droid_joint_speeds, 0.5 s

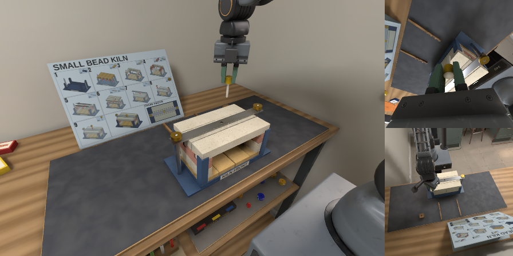R joints 2 17 96 0 67 43, 509 -20 227, 1 0 -100, -71 -70 0, 20. Torso joints 518. Base. Camera 109 361 410, 70 -43 -57, -53 -85 -1

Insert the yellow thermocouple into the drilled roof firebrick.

[-0.43, -0.48, 0.49, 0.00, -0.01, 0.43, 0.91, 0.000, 0.000, 0.000, 0.000]
